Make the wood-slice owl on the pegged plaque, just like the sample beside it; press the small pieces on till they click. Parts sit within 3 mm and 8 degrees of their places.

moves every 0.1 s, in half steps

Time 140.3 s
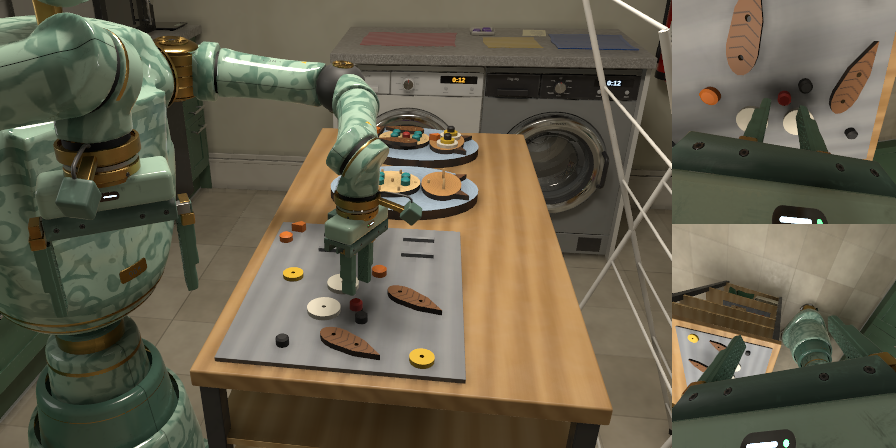C527 R451583375500600500406500465110e381540361 L508635462500600500445500417035e502573533

L498506502500492500500
L498514502500486500500
L498520500500482498500
L498520500500484498500
L498526500500490500500
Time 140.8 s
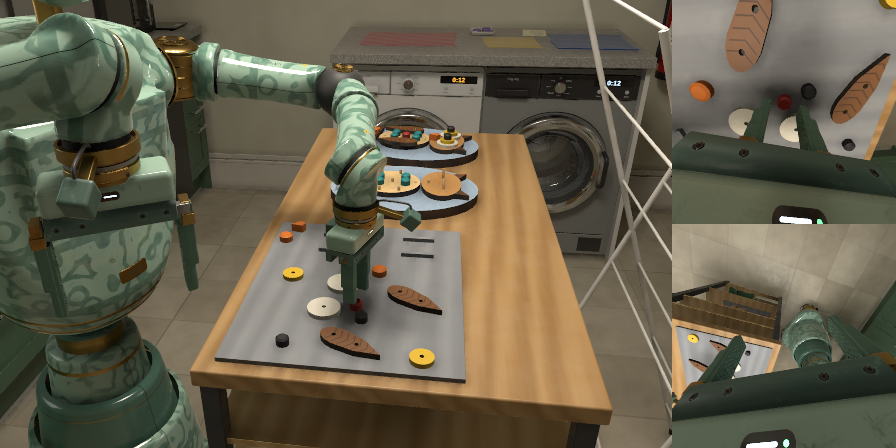C527 R451583375500600500406500465110e381540361 L508639462500600500456500410035e502575533

L498530500
L498524500
L500512500500500500465
hold
hold
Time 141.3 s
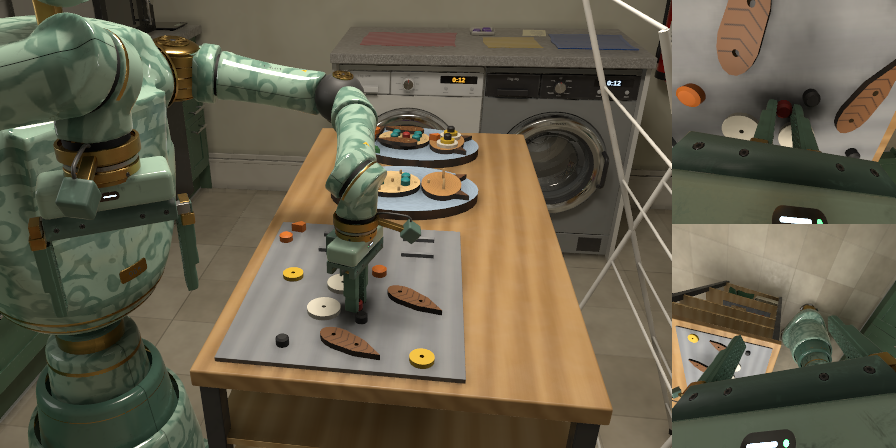C527 R451583375500600500406500465110e381540361 L508644462500600500456500410020e501578532

hold
L500494502
L498468502
L500438506
L505418528
L511418558500498500500
